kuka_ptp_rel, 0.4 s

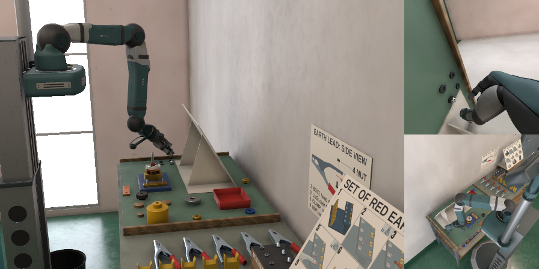R joints -33 84 103 -61 -57, 494 259 64, 65 -18 -74, 26 97 0, 14, tips 15 27 124, 16 67 125, 6 44 74. Torso joints 903. Base. Camera 236 -1801 685, 18 95 -25, 98 -19 -1

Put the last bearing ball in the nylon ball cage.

PTP_REL {A1 0.01, A2 0.75, A3 -0.81, A4 0.07, A5 0.00}
